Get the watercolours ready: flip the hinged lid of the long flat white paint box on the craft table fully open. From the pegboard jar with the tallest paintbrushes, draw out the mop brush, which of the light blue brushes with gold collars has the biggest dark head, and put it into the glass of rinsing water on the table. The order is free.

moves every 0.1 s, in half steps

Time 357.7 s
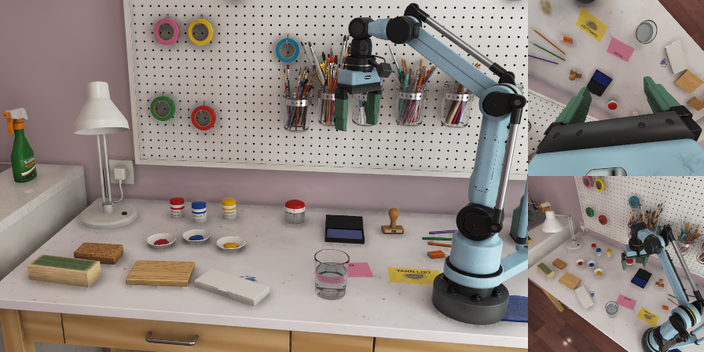C518 R557574566500600500421500438094

hold
R486510493500496500500
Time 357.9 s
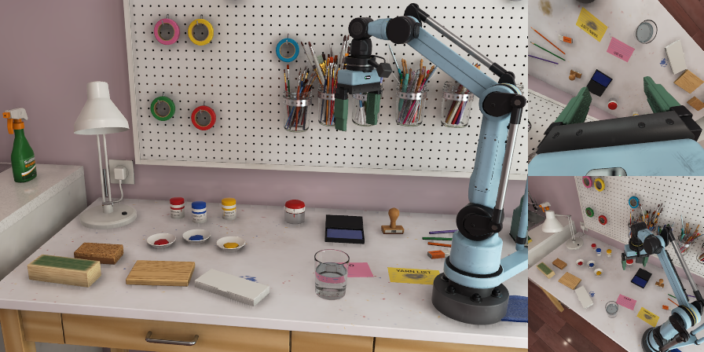C518 R557574566500600500422500438094

R464524482500488500500
R438542471500480500500
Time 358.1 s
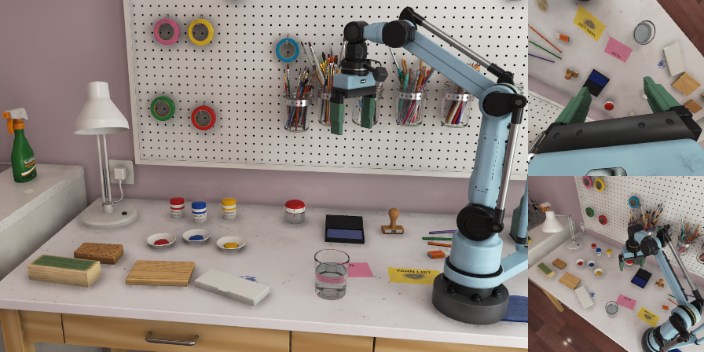C518 R553577564500600500425500434094

R418558463500474500500
R405568457501472498500
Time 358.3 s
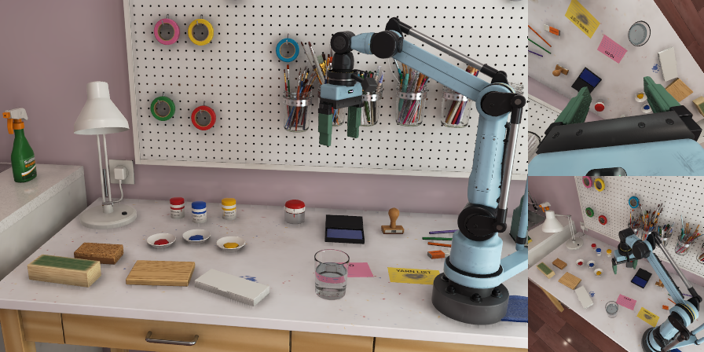C518 R546581561500600500429500429094

R402570455501474498500
R404570456501478498500
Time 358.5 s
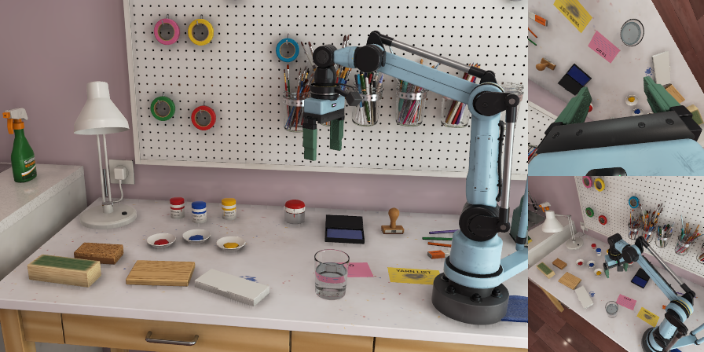C518 R537588557501600501436501423094

R405572457501482498500
R405574457503484499500
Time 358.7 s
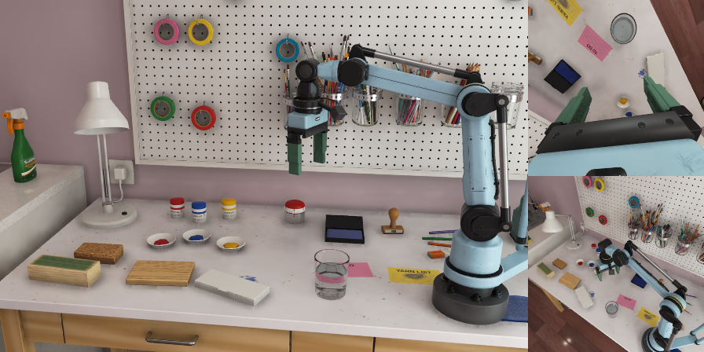C518 R525597552502600502442503419094

R405574457503486499500
R407576458503488499500
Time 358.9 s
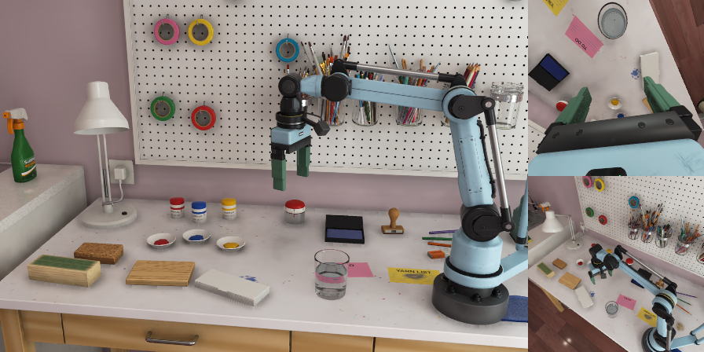C518 R518603548503600503445504416094

R410578457503490499500
R412582458503492499500
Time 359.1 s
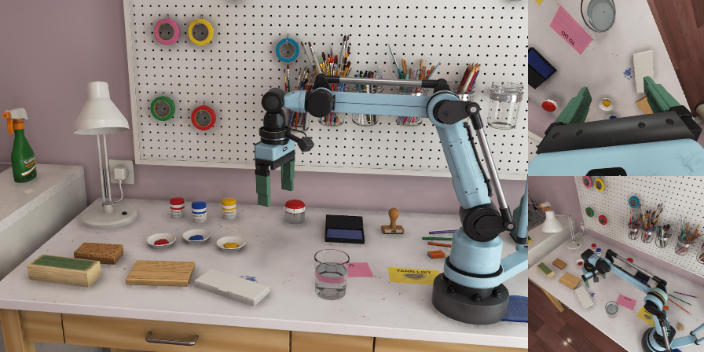C518 R507612543503600504449505414094

R412584460503496499500
R418588463503498499500
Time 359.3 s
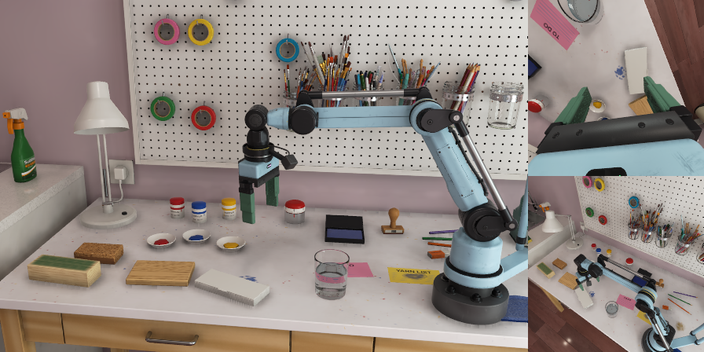C518 R499621539504600505450507414094

R421592465503500499500
R427598468505500498500
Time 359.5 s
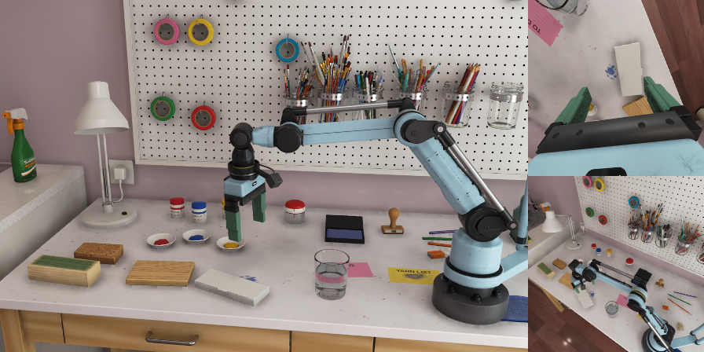C518 R491630536505600506450508414094

R436604472505502498500
R453598478504504500500
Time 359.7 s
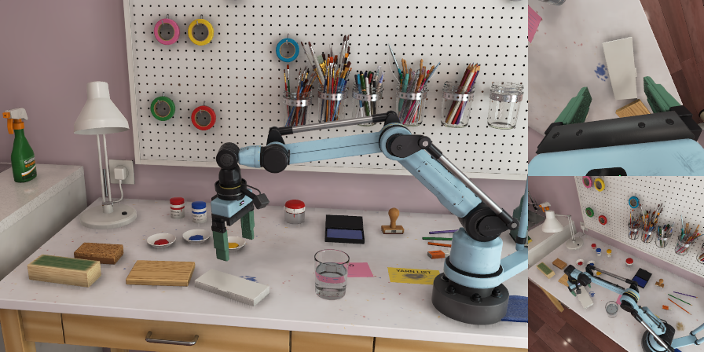C518 R485640533506599508449510414094

R472582488502502501500
R488552494
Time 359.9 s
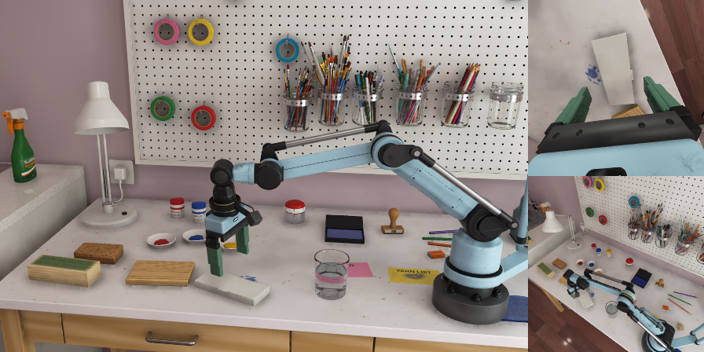C518 R483646532506599509449511415094

R496524498
hold
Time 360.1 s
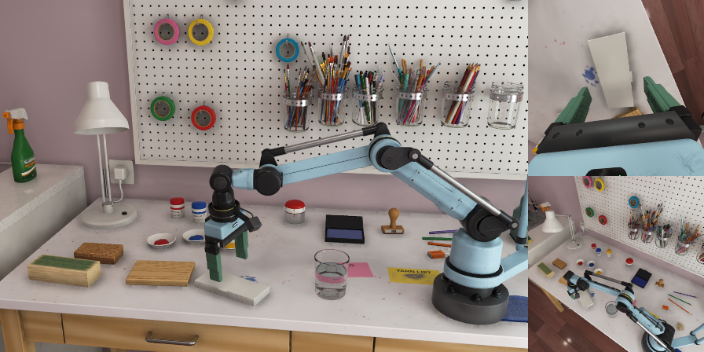C518 R483649532505599509449510415094

R500500500
hold
R500502500
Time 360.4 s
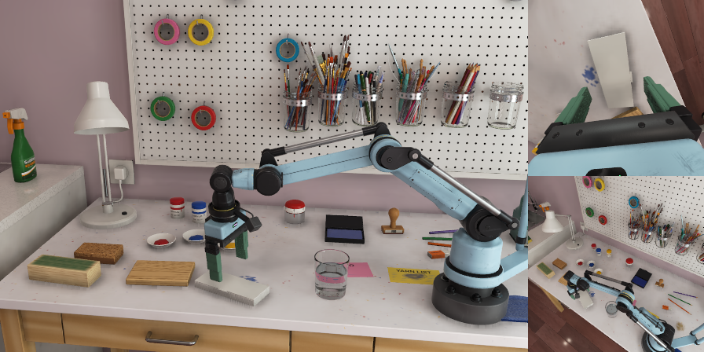C518 R483650532505599509449510415094

R502514501
R503530504
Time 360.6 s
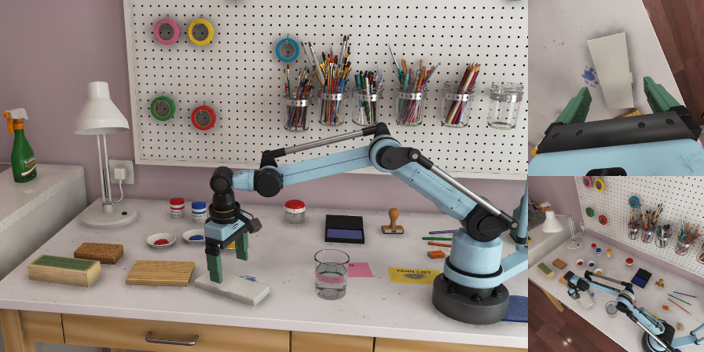C518 R483651532505599509449510415094

R504546506
R504554506
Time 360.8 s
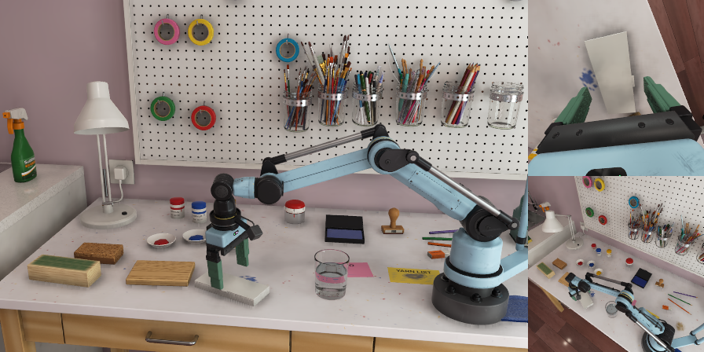C518 R483655532505599509449510415094

R503548504
R501536503
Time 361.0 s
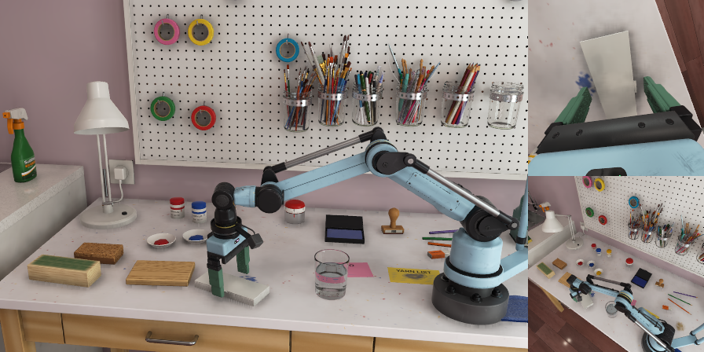C518 R484660533505599509449510415094

R501518503
hold
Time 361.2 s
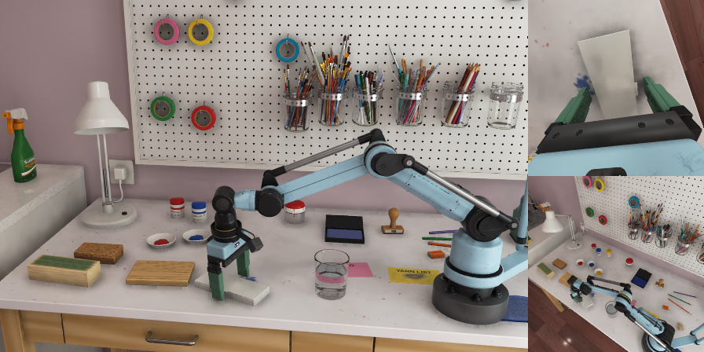C518 R484662533505599509449510415094

hold
R500500500500500500476
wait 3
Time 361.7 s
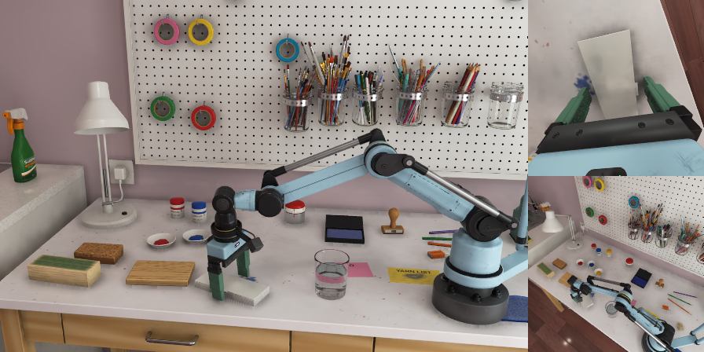C518 R484662533505599509449510415094

hold
hold
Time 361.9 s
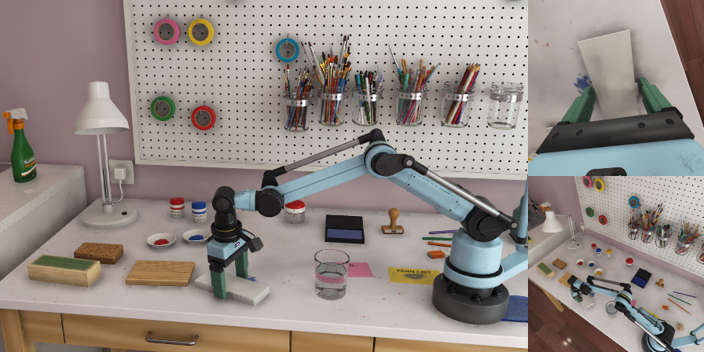C518 R484662533505599509449510415073

hold
R501496498494500504497
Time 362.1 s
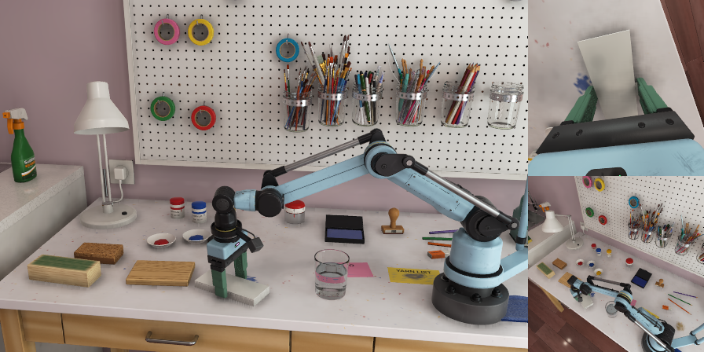C518 R484662533505599509449510415072

R499492497483500512500
R500488500474500516500
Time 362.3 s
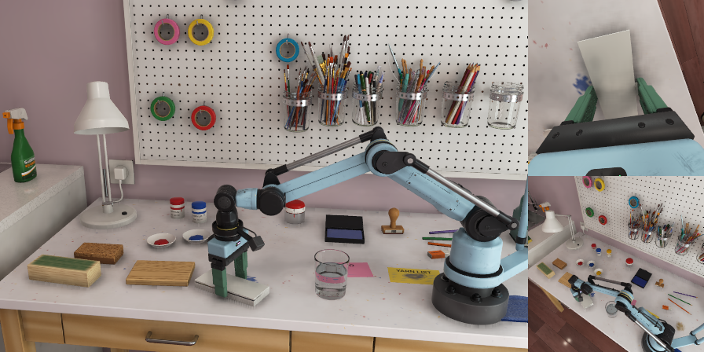C518 R484661533502600504449505414071

R501488503470500519500
R501488503469500518500
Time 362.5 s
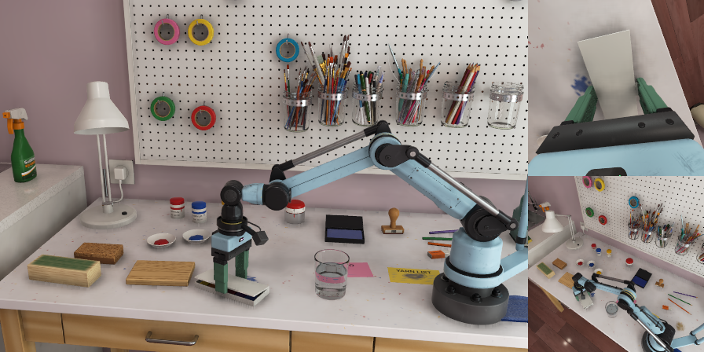C518 R484661533498600497449496414071

R502488501470500519500
R501488503471500517500
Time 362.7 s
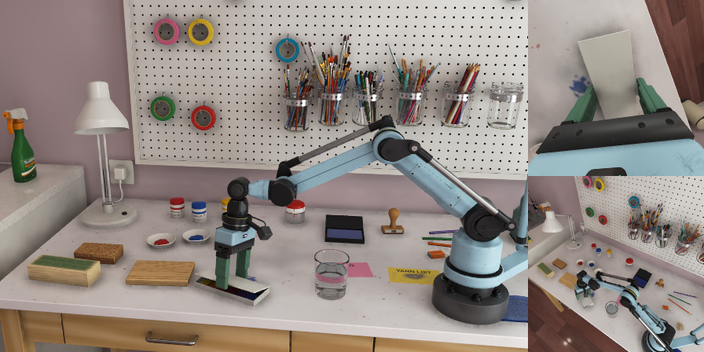C518 R484659533490598484450481416071

R501488503471500517500
R501488503470500519500
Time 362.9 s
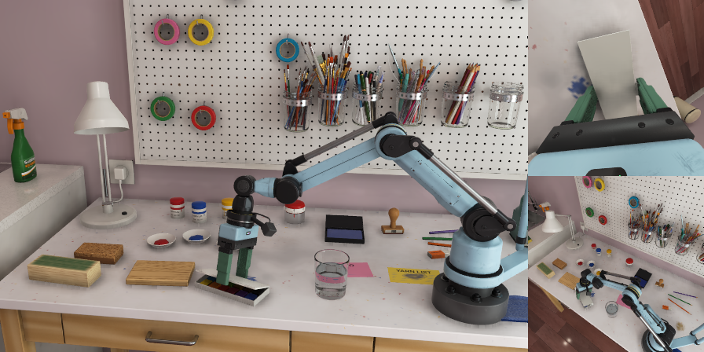C518 R484658533485595474451470418071

R503488504470500519500
R503492504478500513500
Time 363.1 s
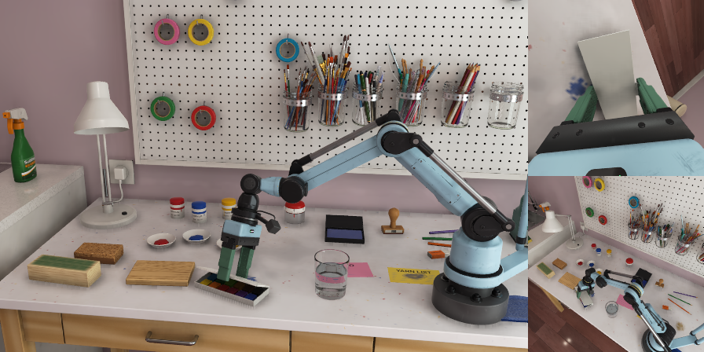C518 R484657533478591465454458422071

hold
hold
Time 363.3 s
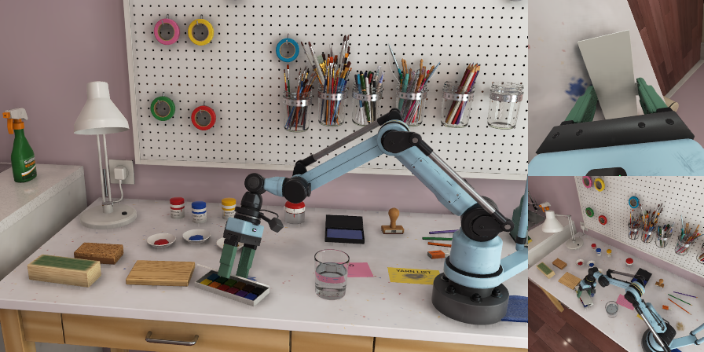C518 R484657534476588460455453424071

R500498500500500500500
hold
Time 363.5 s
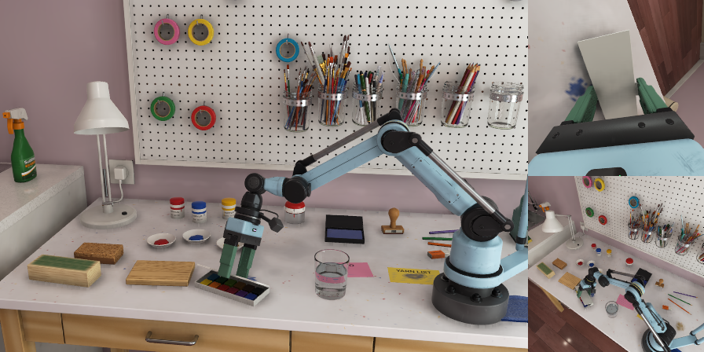C518 R484657534476588460455453424071

R500500500500500500508
hold
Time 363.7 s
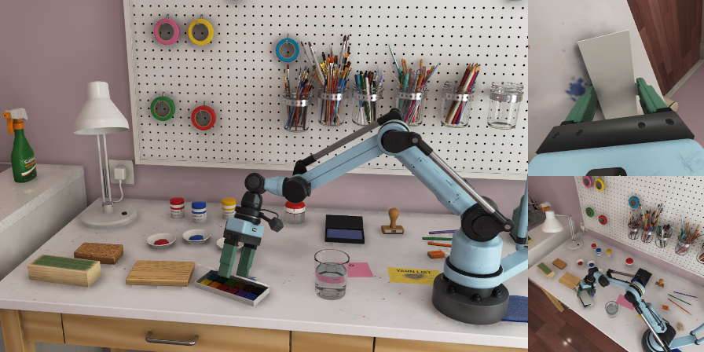C518 R484657534476588460455453424071

hold
hold
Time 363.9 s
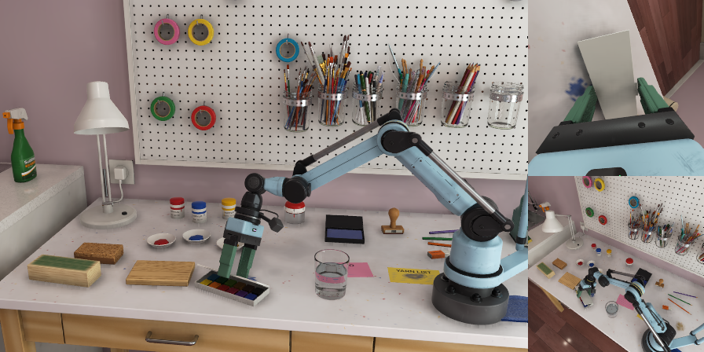C518 R484657534476588460455453424079

hold
hold
R500500500503500499500
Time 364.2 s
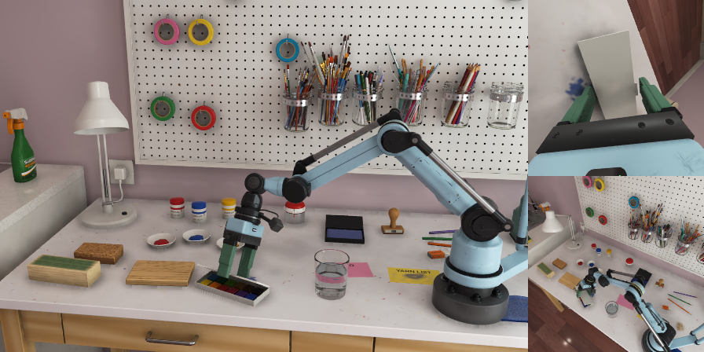C518 R484657534476588460455453424079

R501500503516500490500
R503500504532500480500
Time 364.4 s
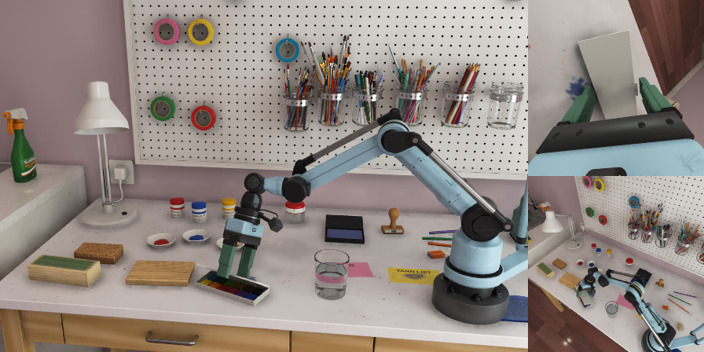C518 R484657534478590463454457423079

R505496507542500474500
R505490507542500474500
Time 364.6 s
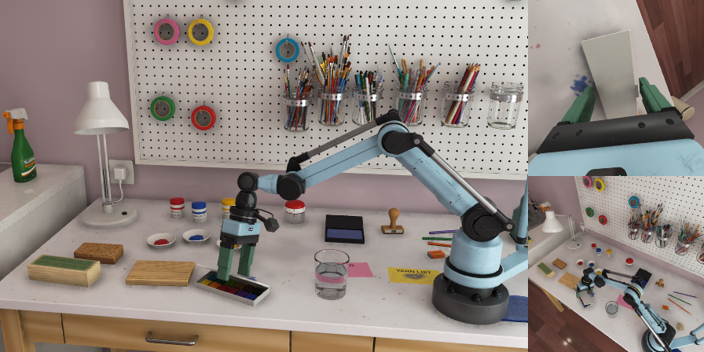C518 R485656535486596476451472418079

R504488509542500474500
R505486507542500474500
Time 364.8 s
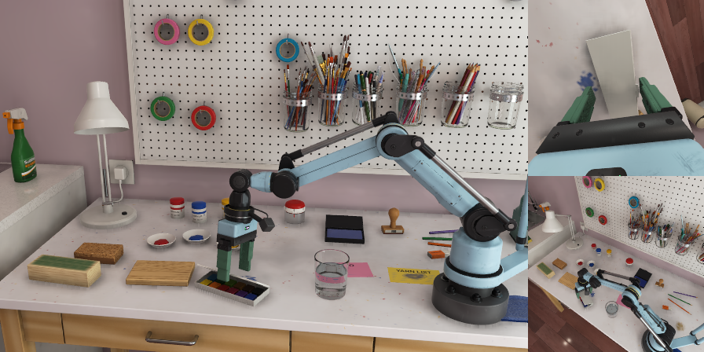C518 R485655535494599490449488415079

R505486507542500474500
R504484506542500474500
